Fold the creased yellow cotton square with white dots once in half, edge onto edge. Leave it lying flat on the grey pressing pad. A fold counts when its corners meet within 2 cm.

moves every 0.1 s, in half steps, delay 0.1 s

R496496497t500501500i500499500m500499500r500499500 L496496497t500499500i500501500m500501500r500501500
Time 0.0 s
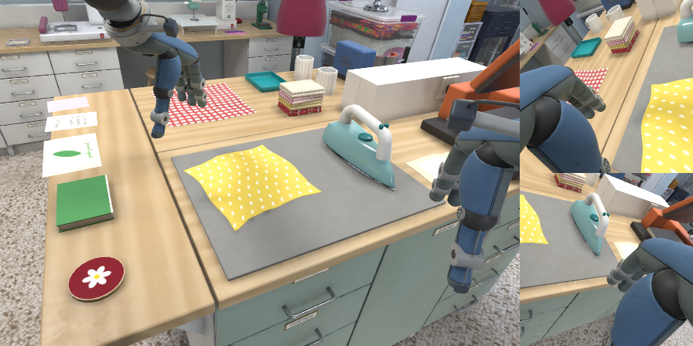C533 R577576343500600500533500594154t526483696i537667699m507668700r478668694e565416254 L457580436500600500467500406154t526517696i537333699m507332700r478332694e414434336

R494496501t500509502i500491501m500491500r500491500 Lt500491502i500509501m500509500r500509500
R489496502500502500500t500511502i500487501m500488500r500488500 L498496500500502500500t500489501i500513501m500512500r500512500
R480494511500504500500t500516501i500486500m500488500r500488500 L500494502500504500500t500484501i500514500m500512500r500512500
R469494519500506500500i500488500m500488500r500488500 L501492504500508498500t500488500i500512500m500512500r500512500
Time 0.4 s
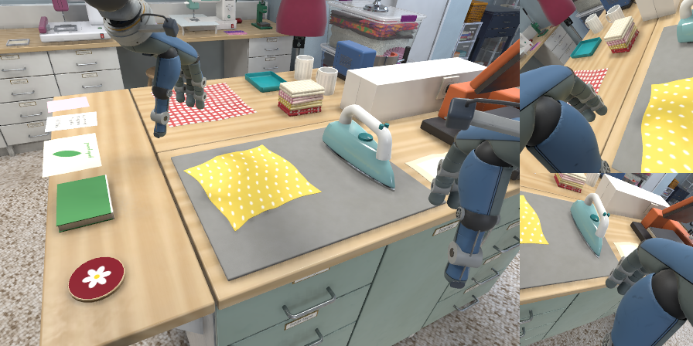C533 R577576343500600500533500594138t527493698i537655700m507658700r478658694e565416254 L457580436500600500467500406137t527507698i537345700m507342700r478342694e414433335

R452490531500510500500t500509499i500488500m500488500r500488500 L503490507500512498500t500488500i500512500m500512500r500512500
R439490539500512500500t500510500i500487500m500488500r500488500 L505488507500518498500t500488500i500513500m500512500r500512500
R423488550502516500500t500512500i500488500m500488500r500488500 L507486509500522498500t500488500i500512500m500512500r500512500
R409488560502520500500t500512500i500488500m500488500r500488500 L510484512498524498500t500489500i500512500m500512500r500512500
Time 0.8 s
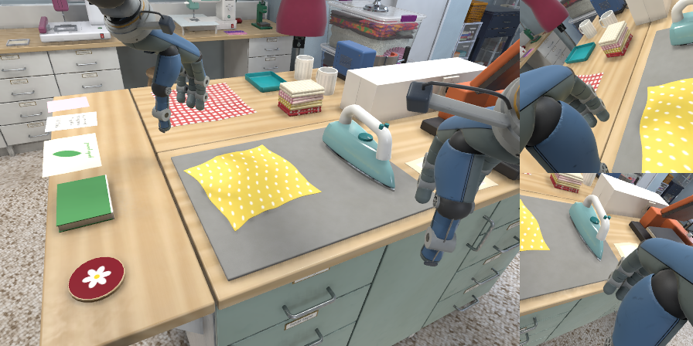C533 R570576348499600500539501592108t527507698i537638700m507642700r478643694e556414260 L458579437500600500460500408105t527491698i537362700m507358700r478357694e410434338

R402488567502522500500t500510500i500488500m500488500r500488500 L512482514498526498500t500490500i500512500m500512500r500512500
R395488570502522500500t500510500i500488500m500488500r500488500 L512482516498528498500t500491500i500512500m500512500r500512500
R395490570502522500500t500510500i500488500m500488500r500488500e308524572 L512482516501530496500t500491500i500512500m500512500r500512500
R398490568502522498500t500509500i500488500m500488500r500488500e310534562 L514484516501528496500t500491500i500512500m500512500r500512500
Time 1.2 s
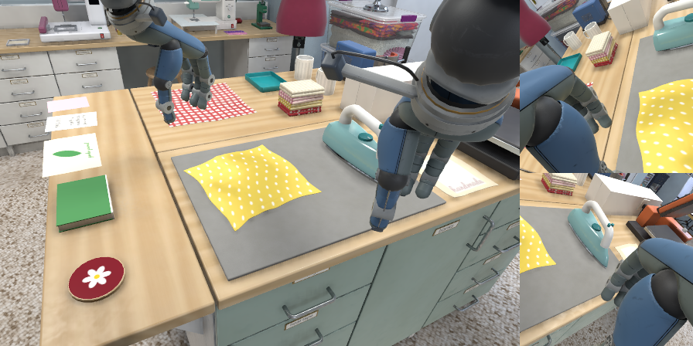C533 R555574359498600500550501587078t527521698i537623700m507627700r478627694e532414271 L461576440500600499447499415077t527478698i537377700m507373700r478373694e400436343

R407492562502518500500t500509500i500488500m500488500r500488500e324542550 L512486514501526496500t500491500i500512500m500512500r500512500
R428492547502514500500t500510500i500495500m500489500r500489500e360540536 L511488510501518496500t500491500i500505500m500511500r500511500
R452494531502508500500t500510500i500496500m500495500r500495500e400536526 L509492506500514498500t500490500i500504500m500505500r500505500
R470496520502506500500t500499500i500499500m500499500r500497500e438528520 L508492501500508498500t500500499m500501500r500503500
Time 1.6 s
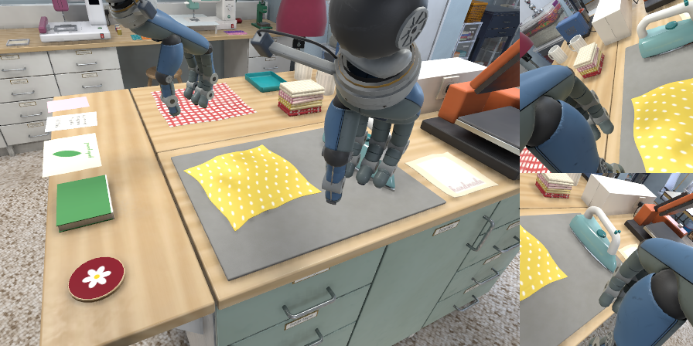C533 R541574368499600500558501581053t527533698i537611700m507612700r478612694e502418278 L462575442501600498436499423052t527467698i537389700m507388700r478388694e390440348

R477496517504504501500t500507498i500493499m500497499e461524518 L510492502500508498500t500492498i500507499m500503499
R479496515504506501500t500505500i500499500m500498500e475520516 L508494501500506498500t500496500i500501500m500502500
R475498514502506500500t500505500e487518516 L504496501500506498500t500497501i500499500
R475496516t500499500i500502500 L504496501500506498500t500502500i500498500
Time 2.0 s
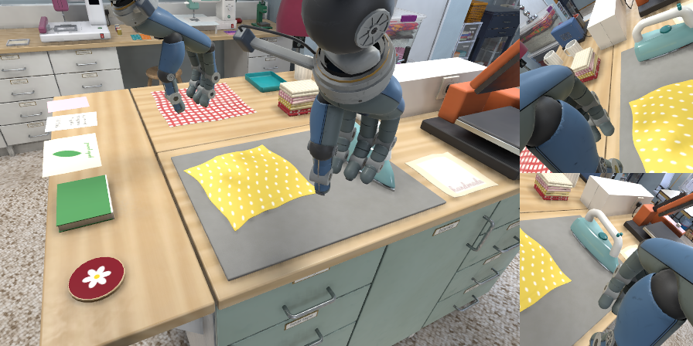C533 R537573372499600502561499579043t527539698i537607699m507610699r478610694e493421279 L463574443501600498433499426043t527460697i537393699m507391699r478389694e386442350

R473498516500504502500t500501500i500501500 L504494503500508498500t500491498i500505499m500503499
R457500527500510502500e561506524 L509492506500512498500t500499500i500499500m499500500
R432502544502516502500e606510535 L515494510500520500500m500499500
R414504557502520502500e624522549 L518496513500524498500
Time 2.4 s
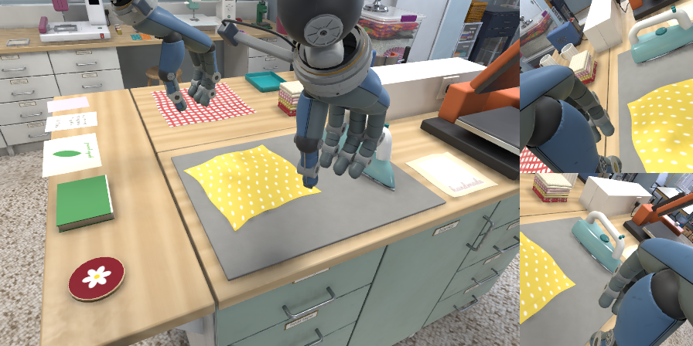C533 R531573376499600502564499577043t527540698i537609699m507610700r478610694e494421280 L464574444502600498429500430039t527457697i537393699m507392699r478390694e384445351

R407506560502520502500e618538560 L517500517500526498500
R416504557502518502500e593548562 L516502515498524498500
R425504551501516504500e573554561 L512502512498522498500
R439504539501512504500e562554557 L509502506500518498500
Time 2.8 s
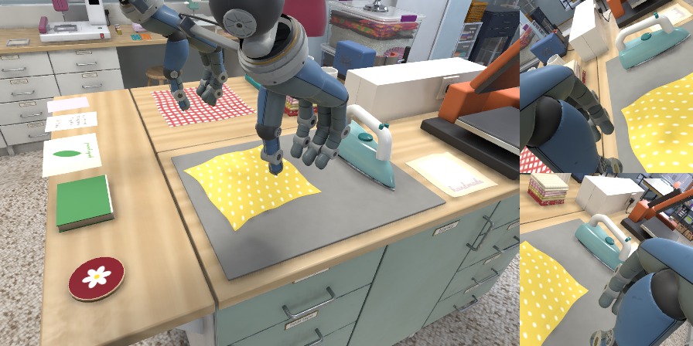C533 R517574386500600502573498569043t527540698i537609699m507610700r478610694e509424286 L467575447501600497420499440043t527460698i537391699m507390699r478390694e379452356

R450504530501510504500e556552552 L508502503501514496500
R466502523e544544542 L506500501
R477502515501504504500 L506498501500506498500
R489502508
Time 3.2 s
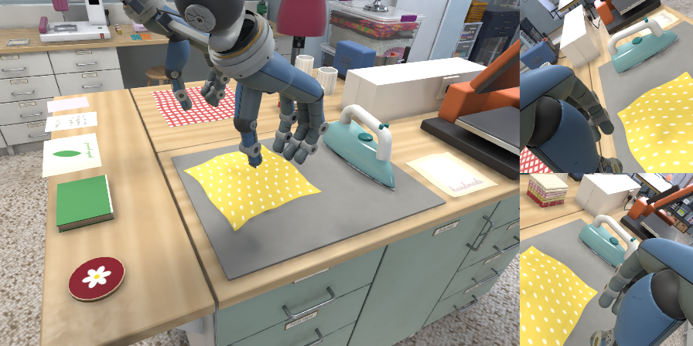C533 R509575391500600502577499564043t527540698i537609699m507610700r478610694e516430293 L468575448502600497415500447043t527460698i537391699m507390699r478390694e377458359

hold
R498498500502500502500 L501496496
hold
hold
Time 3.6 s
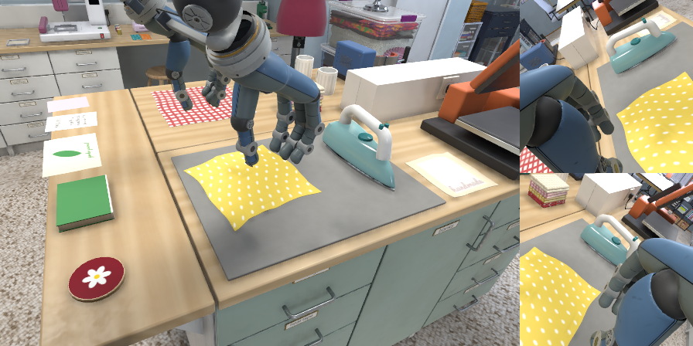C533 R508576392498600502577500564043t527540698i537609699m507610700r478610694e517431294 L468576448502600497415500448043t527460698i537391699m507390699r478390694e376460360

R501496496
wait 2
R501494494 L503494494
R503494492 L503492494
hold
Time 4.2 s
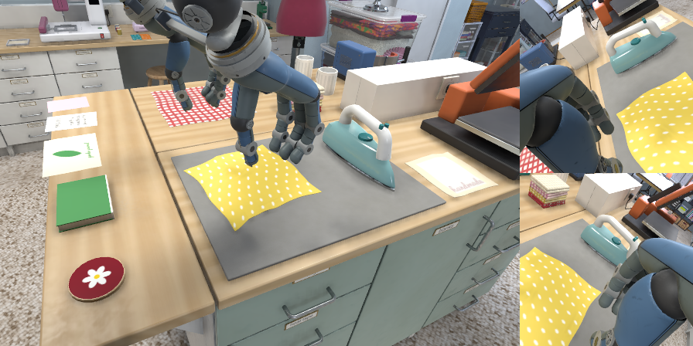C533 R508576392498600503577500564043t527540698i537609699m507610700r478610694e517431294 L468576448502600497415500448043t527460698i537391699m507390699r478390694e376460360

R503494494
hold
R500496498
hold
R500498498
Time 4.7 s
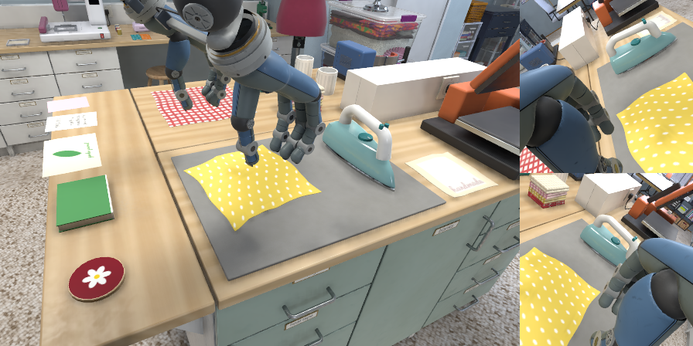C533 R508575391498600503577500564043t527540698i537609699m507610700r478610694e517431293 L468575448502600497415500448043t527460698i537391699m507390699r478390694e376459360

R502504500 L507502495
R505512507 L513512496
R511530522 L529530499
R517550535 L542550501
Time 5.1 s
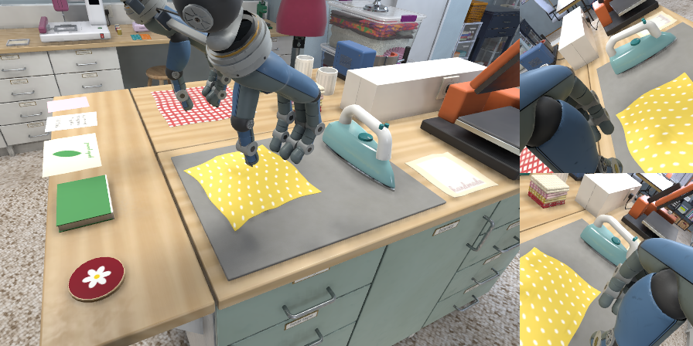C533 R508576392498600503577500564043t527540698i537609699m507610700r478610694e517432294 L469576448502600497415500448043t527460698i537391699m507390699r478390694e377460360

R520572550e530590568 L556570503
R525588559502500498500e534606575 L565588500
R525600559e528616576 L565598500502500498500
R524606554e511618571 L563606498
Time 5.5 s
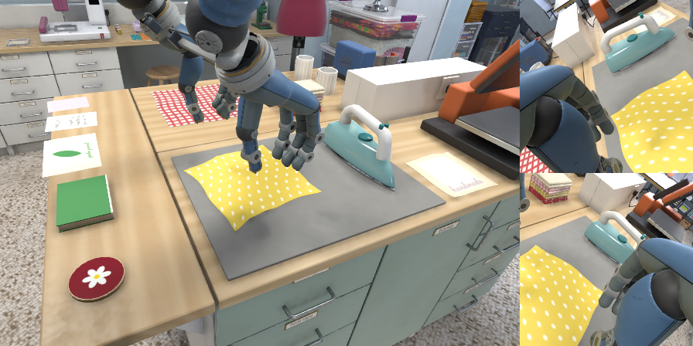C533 R511586399498600502577500564043t527540698i537609699m507610700r478610694e520441302 L476586449502600496415500448043t527460698i537391699m507390699r478390694e384467363

R519612546e512622565 L553610498
R514612537e525626559 L543612499
R512596524506502499500e521610548 L529594499
R510574512 L519572497
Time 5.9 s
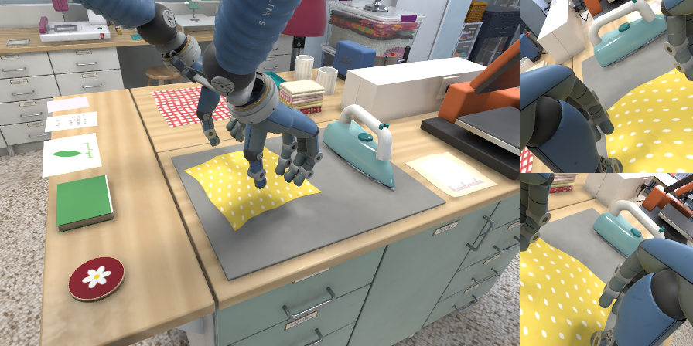C533 R514603408499600501577500564043t527540698i537609699m507610700r478610694e523458311 L485603449502600496415500448043t527460698i537391699m507390699r478390694e393481366

R506550503 L509548495
R500534498 L501534494
R499526496 L499526494
R501522496 L501522496502500498500
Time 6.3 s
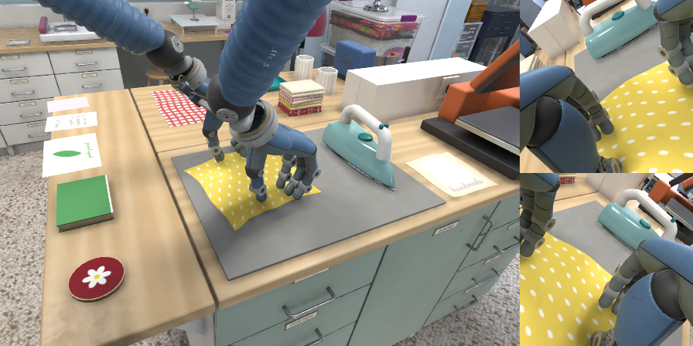C533 R515614410499600503578499563043t527540698i537609699m507610700r478610694e524467315 L487614449503600497415500448043t527460698i537391699m507390699r478390694e395489367

R503516496 L501516496
R503516496500500500500 Lt500498500r500505500
Lt500494500i500502500m500501500
Rt500500501 L501516496t500490498i500505499m500502499
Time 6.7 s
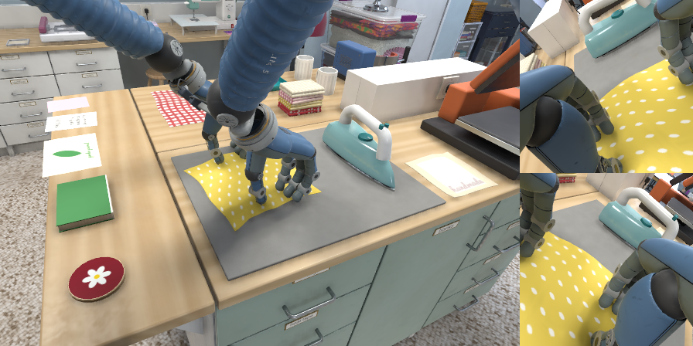C533 R515615410498600504578499563043t526540698i537609699m507610699r478610694e524469316 L487615450503600497415501448043t527460698i537391699m507390699r478391694e395491368

R501516496 Lt500489498m500503499
Lt500492499r500501500
Lt500495499i500499500m500501500
Lt499496500m500500501r500501500
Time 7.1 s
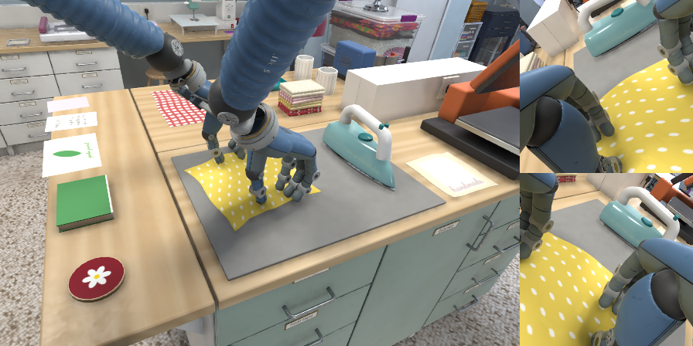C533 R515615410498600503578500563043t526540698i537609699m507609699r478610694e525469316 L486615450502600497415500448037t527457697i537395698m507392698r478395694e396491368

R501514494 L503512496t499498500i500498501
R501506494 L503504494t499499500i500498501
R501500494t501508500i500493500m500493500r500492500 L503500494t500492499i500502500m500501500r500501500
Rt501513500i500489500m500489500r500488500 Lt501481496i500509498m500504499
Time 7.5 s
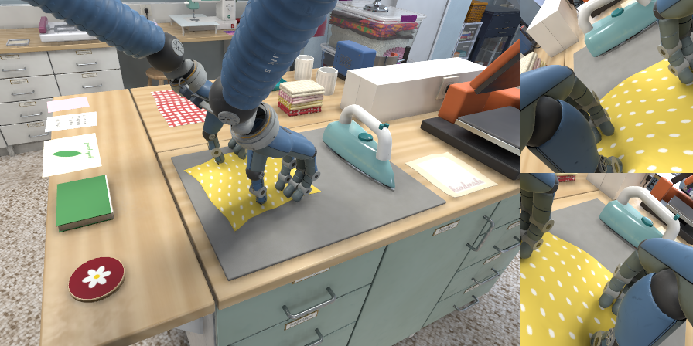C533 R515615410498600503578500563043t526540698i537609699m507609699r478610694e525469316 L487615450502600497415500448039t527458698i537393699m507394699r478396694e396491368

Rt501514499i500488500m500488500r500488500 Lt502470492i500515496m500507498r500501500
Rt501508498i500498499m500499499r500495500 L501498494t502473492i500514496m500508498r500502500
Rt502519495i500492498m500496499r500495500 Li500510498m500507499r500503500
Rt502528491i500487495m500493497r500496500 L499494494t500493498m500505499r500504500
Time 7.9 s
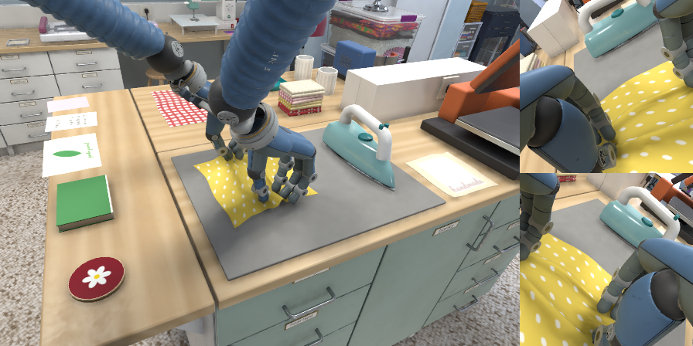C533 R515615410498600503578500563022t527550698i537597699m507598699r478598694e525468315 L487616450503600498415501448002t529431691i537407696m508400697r478397694e395490368

Rt503529490i500485495m500491497 Lt500495499i500505499m500504500r500504500
R499496496t502517494 L501492496t500493499i499507499m500504500r500505500
R501492496i499490497r500499500 Lt500492498i499508498m500504500r500504500
Rm500499500r500499500 Lt501491498i500509498m500504500r500504500
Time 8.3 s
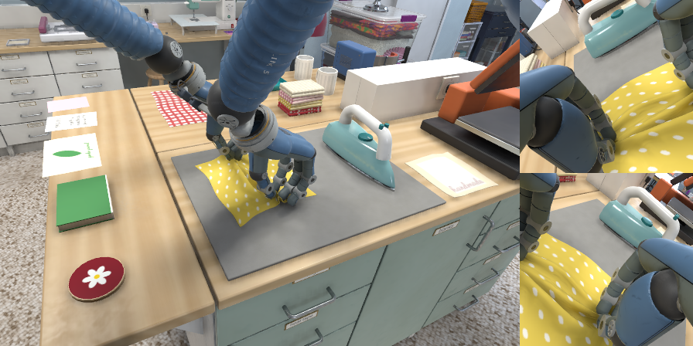C533 R515615410499600503577499563000t528569693i537591697m507591696r478594694e524468315 L487615450503600498415502448000t529428691i537409697m508406697r478402694e394490368

Rt502513495m500498500r500498500 Lt501490497i500510497m500504500r500504500
Rt502514495i500487496m500497500r500498500 Li500511497m500504500r500504500
Rr500498500 Lt501489495i499512496m500504499r500504500
Rt503514495r500498500 L501494496t501488495i499513496
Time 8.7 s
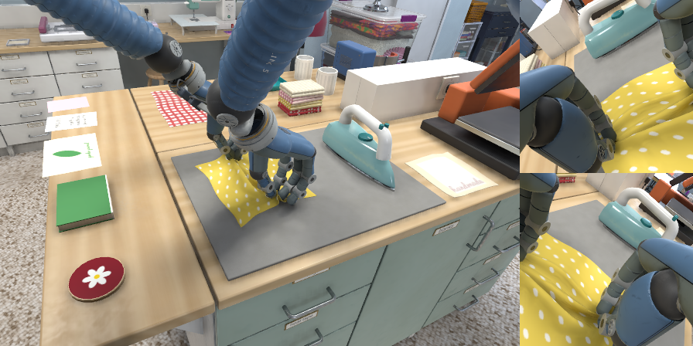C533 R515615410499600504578498563000t527570693i537592698m507589696r478592694e524468315 L487615450503600498415502448000t528427692i537409698m508411697r478407694e394490368

R501492496t503515495i499486496m500498500r500498500 L501490496m500502500r500502500
R501484496 L501482496i500513496
R501474496t503516494i499485495m500497499r500498500 L501474496t502487495i500514495m500503499r500502500
R501464496t503517493i499484494m501496499r500498500 L501464496t502486495
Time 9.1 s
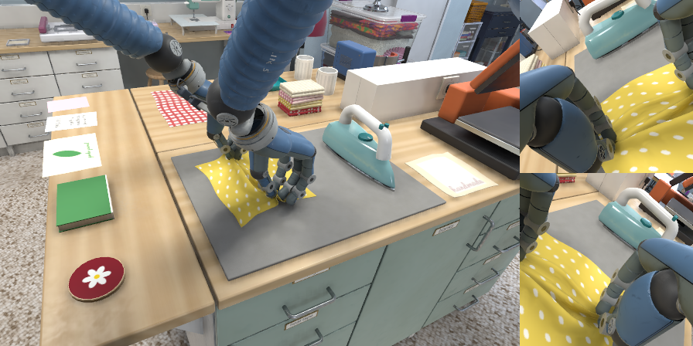C533 R515614410499600504578499563000t526570694i537591699m507588697r478590694e524467315 L487614450503600498415502448000t528428692i536410698m507413697r478410694e394489368

R501458496 L501458496
R500458498r500499500 L501458496r500501500
R502462498 L500462498t501486494i499515495m500503499
R500474498 L501474496
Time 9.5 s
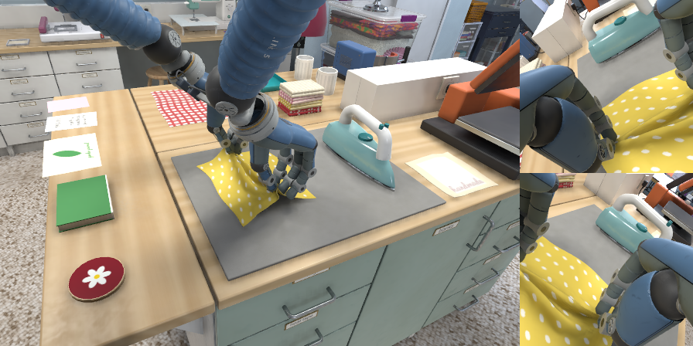C533 R515609410499600504578498563000t526570694i537591699m508588697r478588694e525463314 L487609450504600498415502448000t528427693i537410698m507413697r478412694e393485367

hold
Lt502485494r500501500
hold
hold
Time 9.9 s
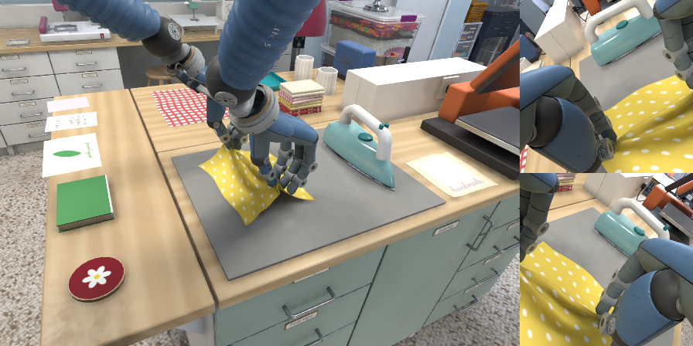C533 R515606410499600504578499563000t526570694i537591699m508588697r478588694e525462313 L487606450503600498415502448000t528427693i536410699m507414697r478413694e393483367

hold
Lm500503499
R501494496 L501492496
R503486496 L501484496
R503470496 L503470496t502484494i500516495
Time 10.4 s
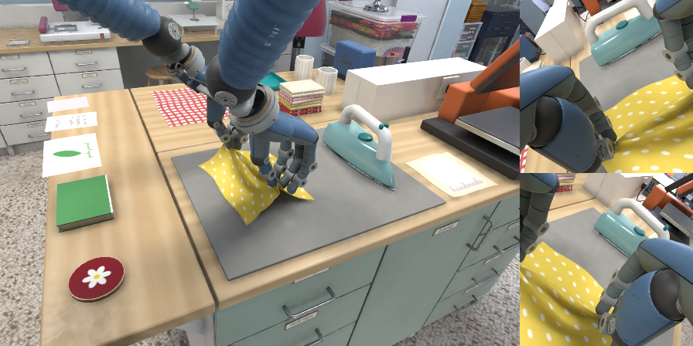C533 R515606410499600504578499563000t526570694i537591699m508588697r478588694e525462313 L487606450503600498415502448000t528427693i536410699m507414697r478413694e393483367

R506450499 L506448499m501503499
R513428504 L513428504i500516494r500501500
R526408514e529474484 L526406512t502483493i499517494m501504499r500502500
R542400527e539478484 L543398525500500502500
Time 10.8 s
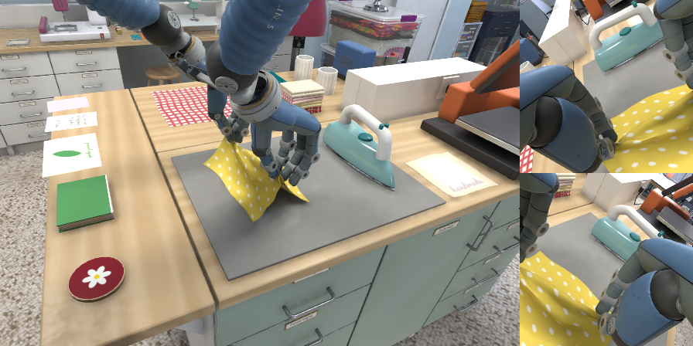C533 R516599410499600504578498563000t526570694i537591699m508588697r478588694e527458311 L488599450504600498415502448000t528428694i537411699m508414697r478414694e393479366

R560406542498500502500e548494490 L563404537
R571426548 L574424544m500504498
R575450549 L574450544500500502500
R570470546500500502500 L568470541
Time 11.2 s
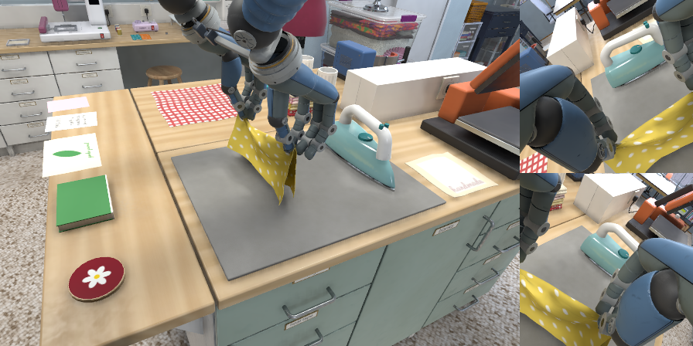C533 R525585417499600503578499563000t526570694i537591699m508588697r478587694e533453308 L497585456503600497414501448000t528428694i537411700m508415698r478415694e402478364

R557480538 L555482533
R544486529 L541488521502500500500
R526496514 L523496506
R506504501 L505504495
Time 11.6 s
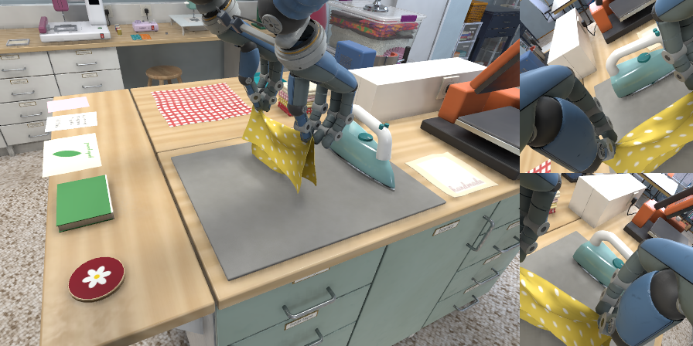C533 R534582423498600502578501563000t526570694i537591699m508588697r478588694e539456308 L506582463502600496414499448000t528428694i537411700m508415697r478415694e416491363

R486516488 L485516481
R467524476 L466526472
R451534466 L450534461
R439540454 L437540453502498498500
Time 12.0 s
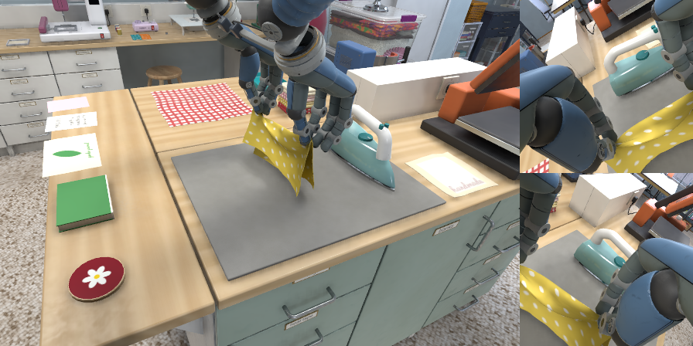C533 R532585422498600503578500563000t526570694i537591699m508588697r478588694e539457308 L504585461501600497414499448000t528428694i537411700m508415697r478415694e415491363

R428546446 L426546445
R422550443e449518516 L421548440
R421554440 L421552438
R420556442 L421554438
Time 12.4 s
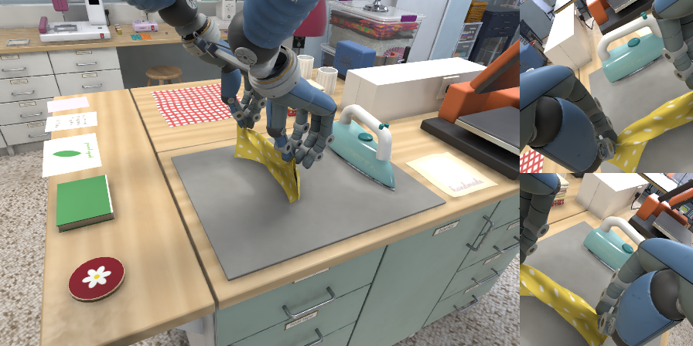C533 R521593414498600503578499563000t526570694i537591699m508588697r478587694e532456309 L493593454502600498415501447000t528428694i537411700m508415697r478415694e402479364

R424558443 L422558441
R428562446 L426560445
R434564447e478548525 L433562449
R441560452e494558527 L443560454
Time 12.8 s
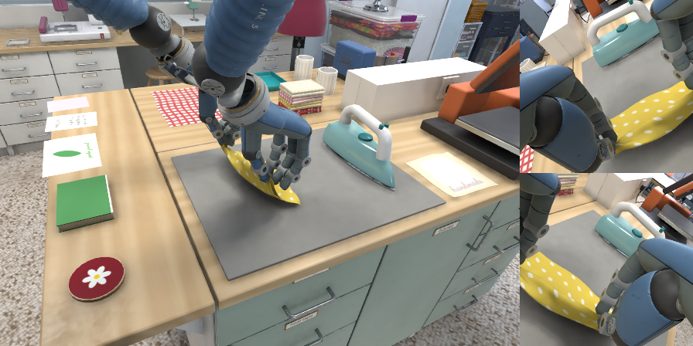C533 R509602406499600503578499563000t526570694i537591699m508588697r478588694e523457311 L481602445503600498415501447000t528428694i537411700m508415697r478415694e389475365

R450554459e504558525 L452552460498502502500
R460544469e515558523 L461544467
R470536475e521554520 L470534473
R481524483e517546517 L479524482
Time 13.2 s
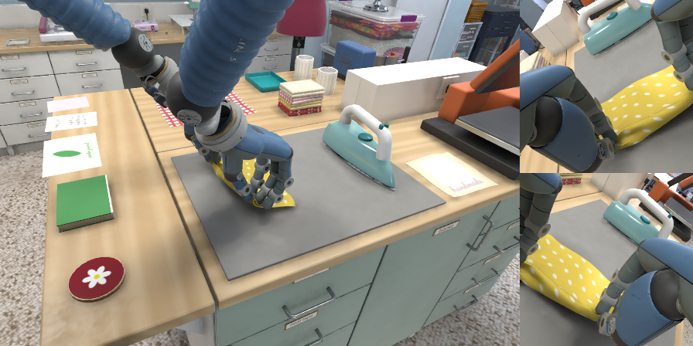C533 R501611400499600503578499563000t526570694i537591699m508588697r478587694e521463314 L473611439503600498415501448000t528428694i537411700m508415697r478415694e382476366

R488514488e514534512 L488514486
hold
hold
R501498496500500502500
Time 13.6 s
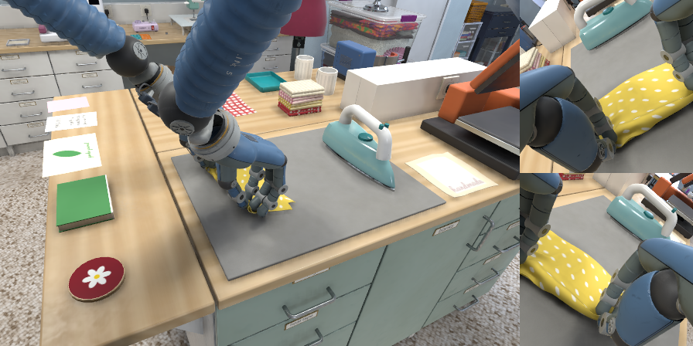C533 R499614399499600503578499563000t526570694i537591699m508588697r478587694e523467315 L471614438502600497415501448000t528428694i537411700m508415697r478415694e379478366

L500496498
hold
hold
L501496496
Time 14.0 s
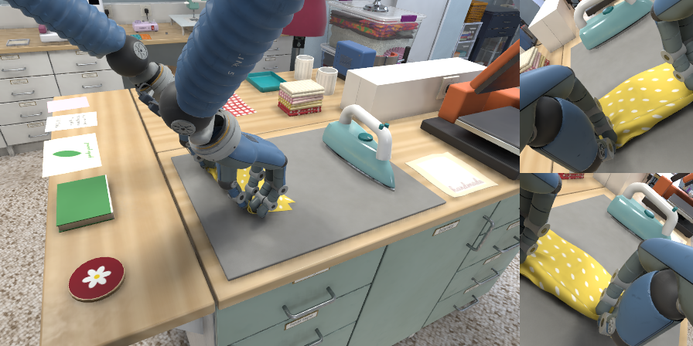C533 R498614398498600503578500563000t526570694i537591699m508588697r478587694e524467315 L471614438502600497415500448000t528428694i537411700m508415697r478415694e380478366

Rt503515494i499486495m500497499r500501500 Lt501484494i500515494m500503499r500499500
R502496498t502501499i499496498m500505501r500508500 L503496496t500499498i500504497m500494500r499491501
R504496499t500481503i500510500m499515502r500511499 L504496499t499520503i500488500m500483501r500490499
R506496501t500472504i500516501m500517502r500518500 Lt499525504i500484501m500479502r500484500
Rt500473504i500517502m500514502r500513500 L504496499t499526504i500483501m500484502r501488499
